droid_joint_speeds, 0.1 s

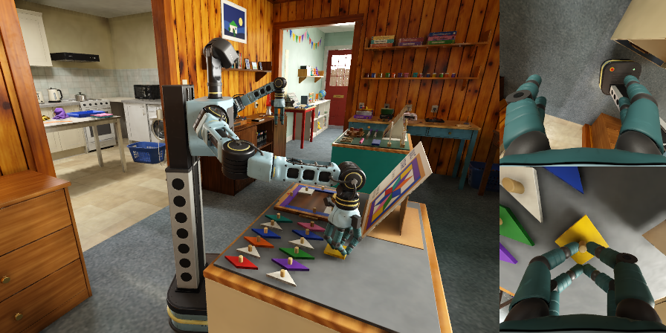R joints 58 64 -60 65 78 -85 -27, 500 -513 38, 0 0 -100, 91 42 0, 7, tips 19 -12 130, 19 12 130, -19 7 128, -19 -6 128. L joints -37 86 63 110 97 -115 109, 355 449 260, 0 0 -100, 0 -100 0, 112, tips 19 66 131, 19 -66 131, -19 -66 131, -19 66 131. Torso joints 642. Base. Camera 274 -1193 504, -6 95 -31, 100 6 0

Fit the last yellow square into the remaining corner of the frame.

[0.11, 0.31, -0.12, 0.90, 0.16, -0.17, 0.63, 1.00, 0.000, 0.000, 0.000, 0.000, 0.000, 0.000, 0.000, 0.000, 0.000, 0.000, 0.000, 0.000, 0.00, 0.00, 0.00, 0.00, 0.00, 0.00, 0.00, 0.00, 0.000, 0.000, 0.000, 0.000, 0.000, 0.000, 0.000, 0.000, 0.000, 0.000, 0.000, 0.000, 0.000, 0.000, 0.000, 0.00]
